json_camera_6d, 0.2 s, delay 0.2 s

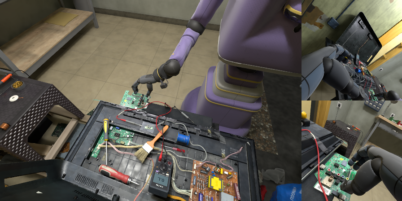R -45 -38 745, -24 73 64, -93 -35 4, 42, tips 17 11 106, 26 69 106, 7 69 106. L 542 -9 513, -94 -25 22, 33 -80 49, 83, tips 17 11 104, 26 -92 107, 7 -92 107. Camera 626, 0 -59 -81
{"right": {"position": [-0.045, -0.038, 0.745], "rotation": [-0.257, 0.590, -0.765, -0.935, -0.352, 0.043], "gripper": 0.042, "thumb": [0.017, 0.011, 0.106], "index": [0.026, 0.069, 0.106], "middle": [0.007, 0.069, 0.106]}, "left": {"position": [0.542, -0.009, 0.513], "rotation": [-0.050, -0.537, -0.842, 0.332, -0.804, 0.492], "gripper": 0.083, "thumb": [0.017, 0.011, 0.104], "index": [0.026, -0.092, 0.107], "middle": [0.007, -0.092, 0.107]}}

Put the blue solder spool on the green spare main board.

{"right": {"position": [-0.039, -0.066, 0.693], "rotation": [-0.069, 0.722, -0.688, -0.961, -0.233, -0.148], "gripper": 0.044, "thumb": [0.017, 0.011, 0.105], "index": [0.026, 0.070, 0.107], "middle": [0.007, 0.070, 0.107]}, "left": {"position": [0.542, -0.009, 0.513], "rotation": [-0.050, -0.537, -0.842, 0.332, -0.804, 0.493], "gripper": 0.083, "thumb": [0.017, 0.011, 0.104], "index": [0.026, -0.092, 0.107], "middle": [0.007, -0.092, 0.107]}}
